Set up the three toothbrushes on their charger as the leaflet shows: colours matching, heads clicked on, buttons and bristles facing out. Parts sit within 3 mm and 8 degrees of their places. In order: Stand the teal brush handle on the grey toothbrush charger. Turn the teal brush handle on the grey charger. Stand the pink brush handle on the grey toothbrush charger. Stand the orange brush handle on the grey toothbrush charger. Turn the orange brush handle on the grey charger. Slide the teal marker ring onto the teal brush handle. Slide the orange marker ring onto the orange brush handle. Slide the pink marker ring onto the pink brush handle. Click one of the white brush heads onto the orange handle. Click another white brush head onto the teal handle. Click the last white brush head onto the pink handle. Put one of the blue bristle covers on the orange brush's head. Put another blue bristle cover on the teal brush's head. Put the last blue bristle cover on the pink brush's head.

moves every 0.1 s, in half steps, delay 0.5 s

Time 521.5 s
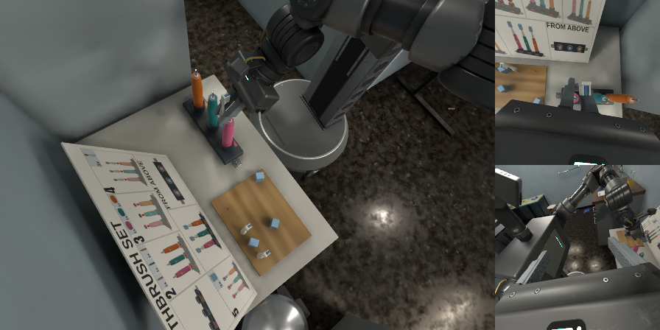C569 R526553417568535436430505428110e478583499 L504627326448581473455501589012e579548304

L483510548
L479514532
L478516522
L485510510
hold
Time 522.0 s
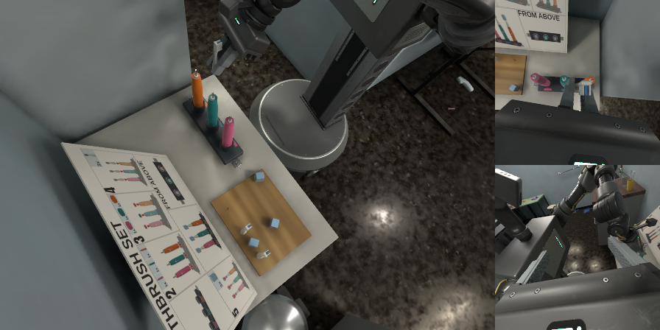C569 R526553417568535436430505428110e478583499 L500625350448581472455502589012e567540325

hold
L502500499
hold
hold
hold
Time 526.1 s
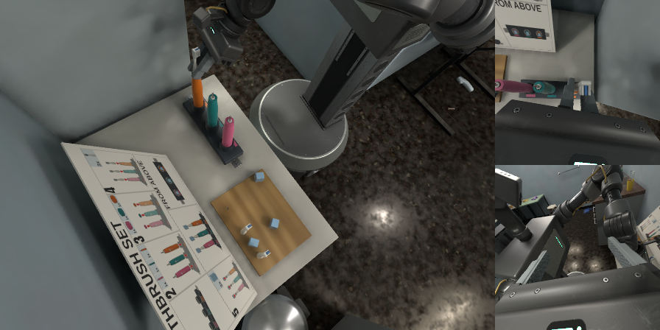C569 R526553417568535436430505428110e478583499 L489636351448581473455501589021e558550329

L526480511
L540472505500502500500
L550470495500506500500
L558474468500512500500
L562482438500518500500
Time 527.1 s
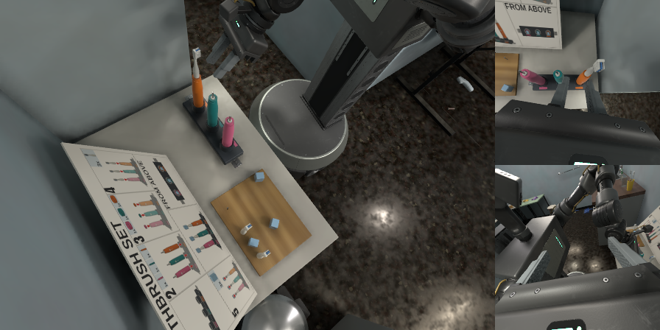C569 R526553417568535436430505428110e478583499 L504628346445580477464502593031e571543317

L543524408502528499500
L543526408500528500500e617564435
L541526409500528500500e612558451
L539524410500528500500
L539524410500530500503
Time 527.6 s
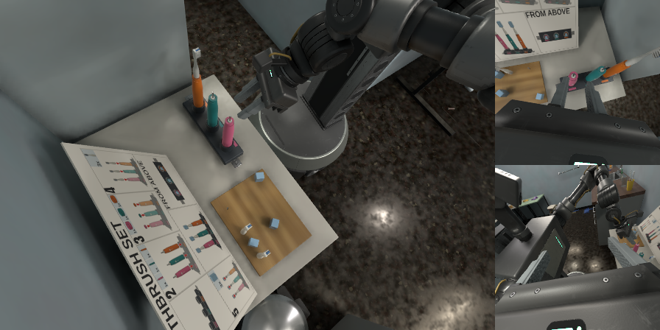C569 R526553417568535436430505428110e478583499 L518632322442581491486501599031e599554287

L539526410500530500500
L540528407500528500500
L537530406500528500500e538526495
L534530408500526500500e521514497
L531534407500526500500e503520496
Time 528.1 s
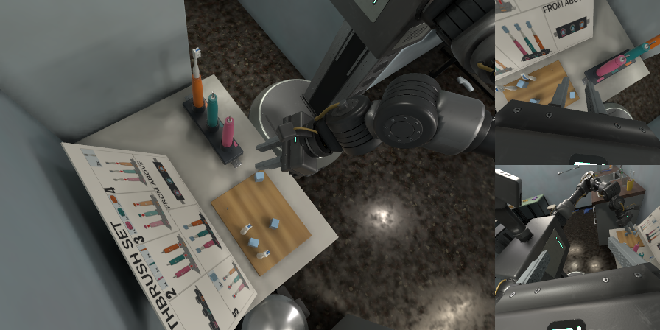C569 R526553417568535436430505428110e478583499 L529639296442581507513501599031e628571274

L527540409500524500500e484526495
L520546409499522498500
L513548413499522498500
L503548427498518501500
L495546446498512501500
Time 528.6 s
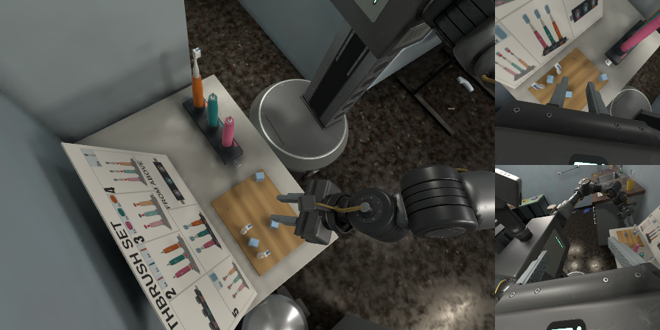C569 R526553417568535436430505428110e478583499 L539647271446581523539500592034e637578273

L488540470497506499500
L483532491
L488518500500500500500
hold
hold
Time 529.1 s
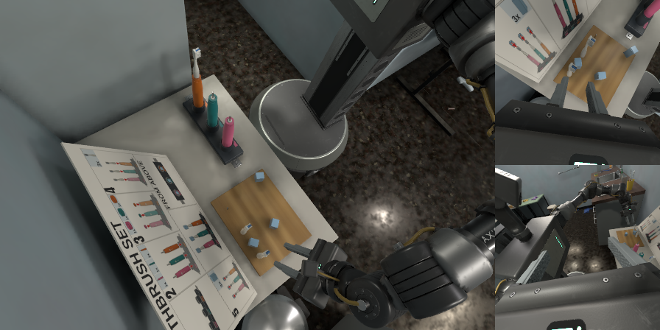C569 R526553417568535436430505428110e478583499 L542660250451581532555500584034e622584272

hold
hold
L493508504
L485518510
L478528514
L476532515
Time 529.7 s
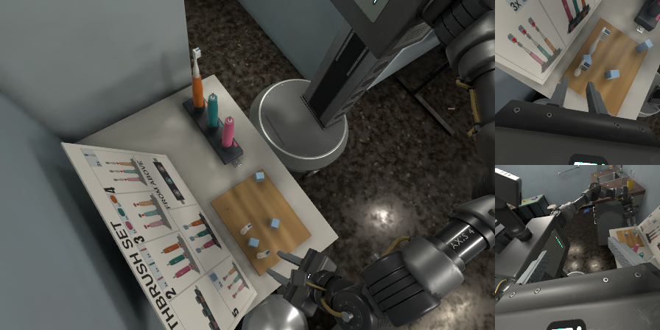C569 R526553417568535436430505428110e478583499 L540664248451581533556500583034e618587273

L478528514
L482524512
L485520510
L489516509
L494510506
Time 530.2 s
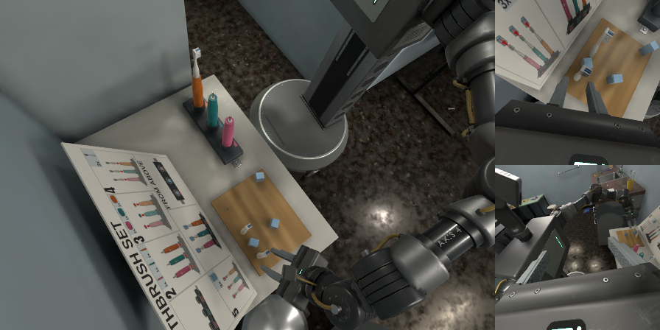C569 R526553417568535436430505428110e478583499 L536670251452581533556500583034e615590273

hold
hold
L500498500500500500466
hold
hold
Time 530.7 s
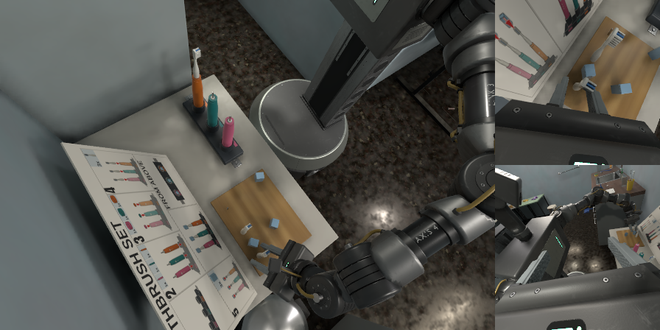C569 R526553417568535436430505428110e478583499 L532675254452581533556500583034e612593274

hold
L500500500
hold
L500498500
L500490500
L500480500
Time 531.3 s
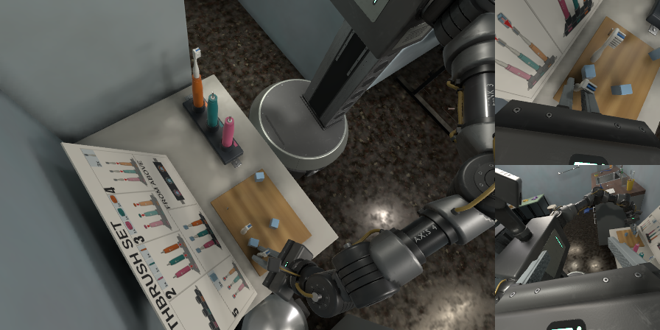C569 R526553417568535436430505428110e478583499 L532675254452581533556500583012e612593274

L500474500
L501472502
L500472500
L502476499
L500486500
hold
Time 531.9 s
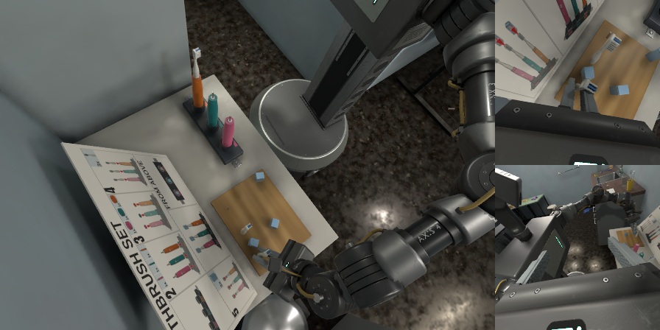C569 R526553417568535436430505428110e478583499 L532671254451581533556500583012e612591274

hold
hold
L501488513
L498474529e522488495
L497456548e530480497
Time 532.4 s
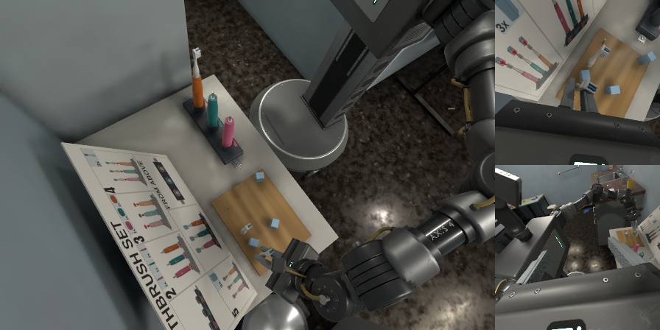C569 R526553417568535436430505428110e478583499 L532666254452581533556500583012e613588274

L496442564e537476496
L495434574e536470498
L493434577502502499500e522468502
L490436581
L486436581500502500500
L484442582500502500500
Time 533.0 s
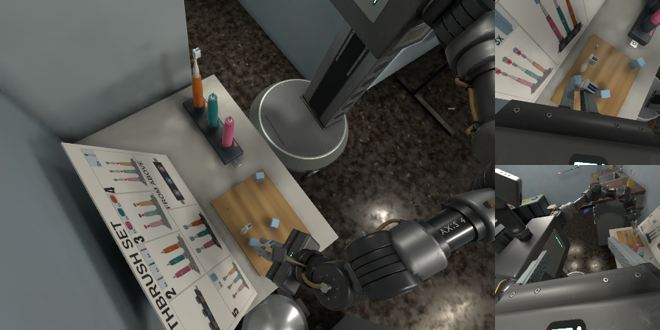C569 R526553417568535436430505428110e478583499 L531659261451581532556500583012e620584273

L480446587502502499500
L474452590502504499500
L470458590
L465462590
L463468589e456472515
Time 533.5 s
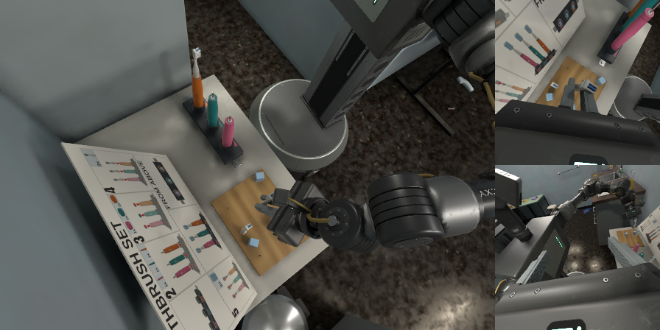C569 R526553417568535436430505428110e478583499 L528642283452581533556500583012e624576273

L459474591503502501500
L457480588
L460486577
L466492562
L473498550
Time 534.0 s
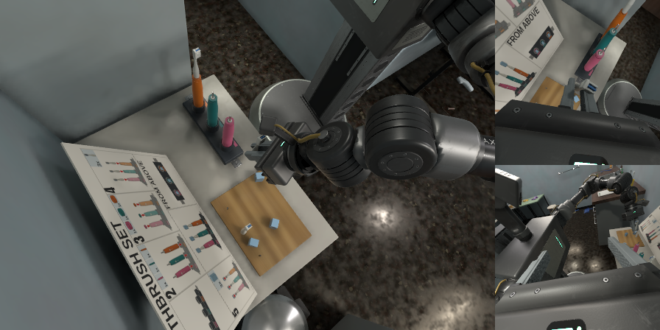C569 R526553417568535436430505428110e478583499 L520630308453581534558499582012e614570276

L477502540
L480506534
L482508529
L489506517
L497502504
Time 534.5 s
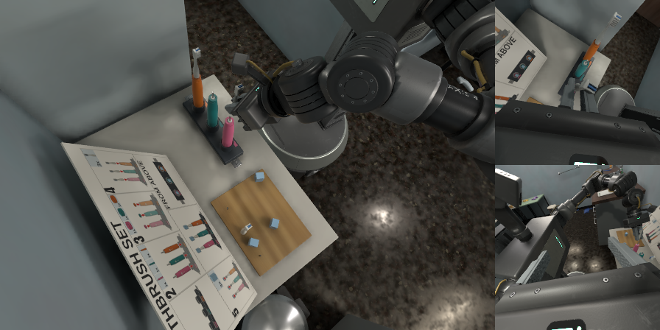C569 R526553417568535436430505428110e478583499 L510626328453581535558499581012e600566282

hold
hold
hold
hold
L490500508
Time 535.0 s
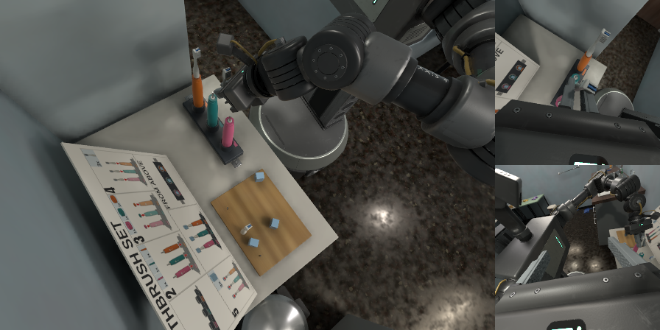C569 R526553417568535436430505428110e478583499 L505627336453581535558499581012e594567284

L478502514
L473504517498500501500
L476504515
L485508510
L494512506e491500505
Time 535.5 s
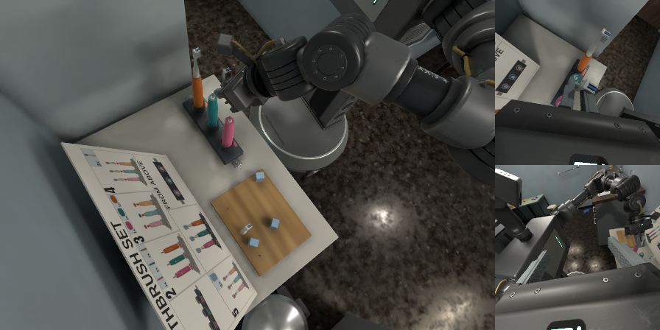C569 R526553417568535436430505428110e478583499 L505627336453581535558499581012e594567284

L498516501
L500516500
L500520500
L500522500
L502520499
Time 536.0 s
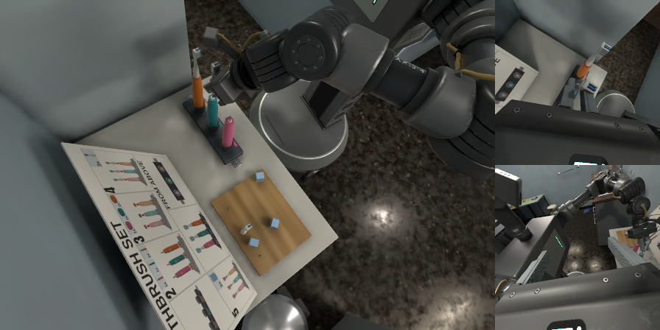C569 R526553417568535436430505428110e478583499 L500630339453581535558499581012e588567287

L502520499
L500518500
L500522500
hold
hold
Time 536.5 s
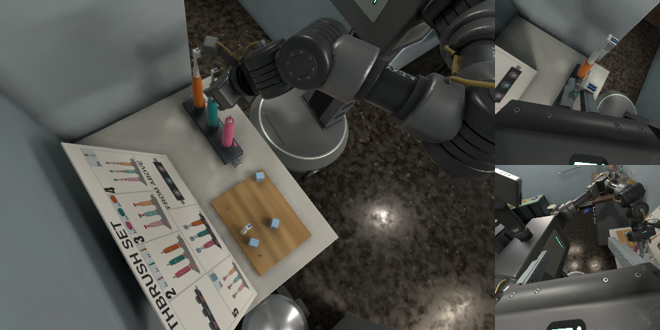C569 R526553417568535436430505428110e478583499 L500634339452581535558500581012e588570287

L500506500
L500500500
L500494500
L500490500
hold
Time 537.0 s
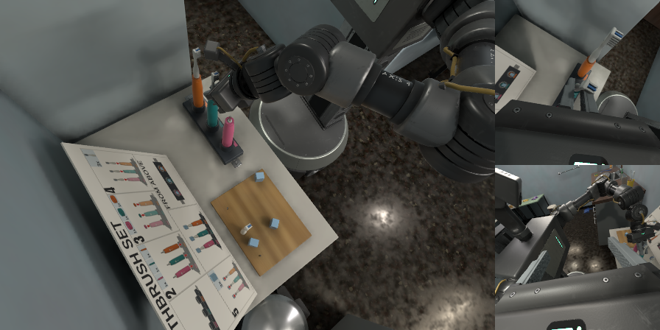C569 R526553417568535436430505428110e478583499 L500636339452580535558500581012e588571286

hold
L500498500
L500498500
hold
hold
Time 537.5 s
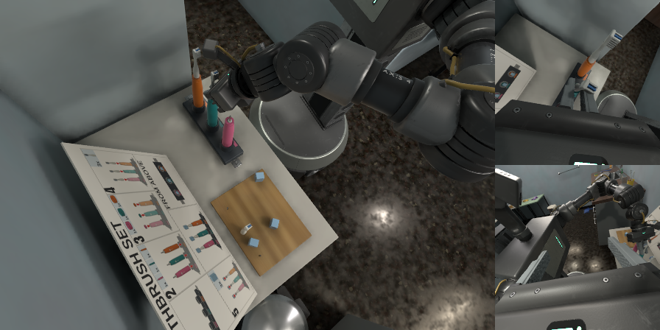C569 R526553417568535436430505428110e478583499 L500635339453581535558499581012e587570287

hold
hold
L500502500
L500506500
L500506500
L501504502500500500519
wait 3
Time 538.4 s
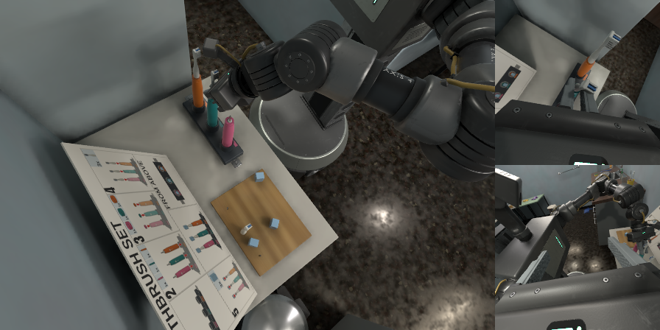C569 R526553417568535436430505428110e478583499 L500635339453581535558500581012e587570287

L503498496
L510492490
L521482484
L529472475
L531466462500502500500
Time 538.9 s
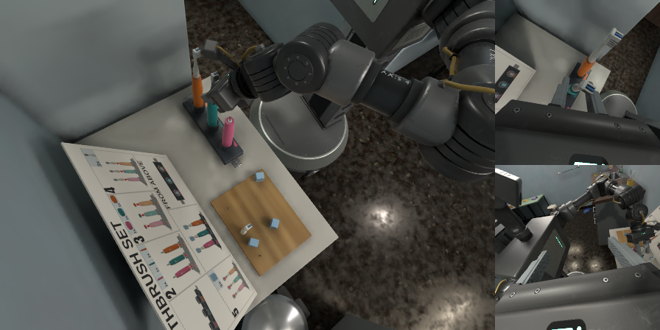C569 R526553417568535436430505428110e478583499 L500636340453581535558500581031e587571287

L529474441
L530490422
L532506409500502500500e555504479
L533518406
L532526409499502498500
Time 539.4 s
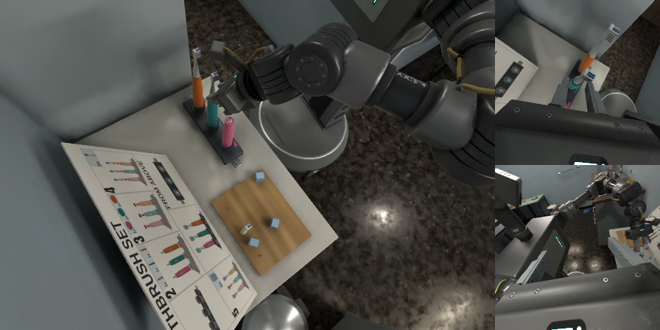C569 R526553417568535436430505428110e478583499 L504632336453581535558500581031e592569284

L532530409499502498500
L532534409500502500500
L532538409500502500503
L531538412500502500500
L531540412498502501500
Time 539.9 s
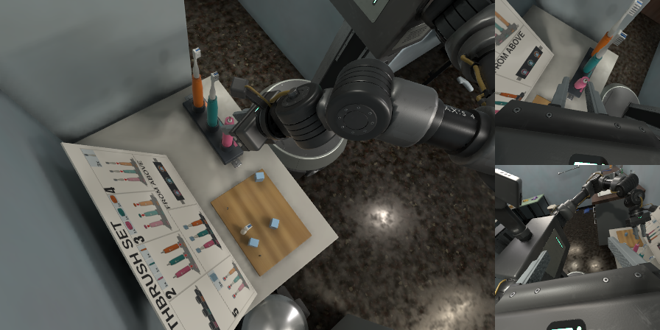C569 R526553417568535436430505428110e478583499 L513631312453581536560500580031e609571277

L529544413497504499500
L529546416
L528552418
L526556424500502500500
L522556440
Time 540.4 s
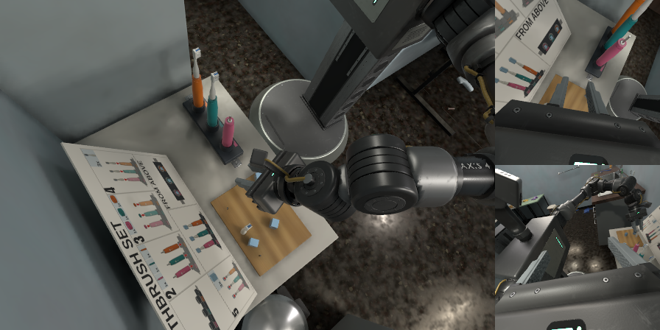C569 R526553417568535436430505428110e478583499 L522641287454581537562499579034e617577274

L513554458
L499544482
L493534499
L493518504
hold
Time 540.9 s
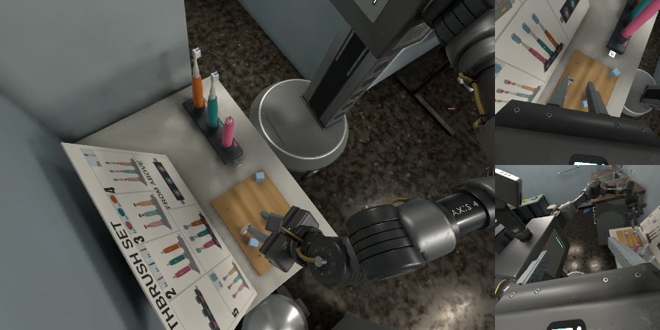C569 R526553417568535436430505428110e478583499 L529655265455581538564500577034e614583274

hold
hold
hold
L494508506
L486518512
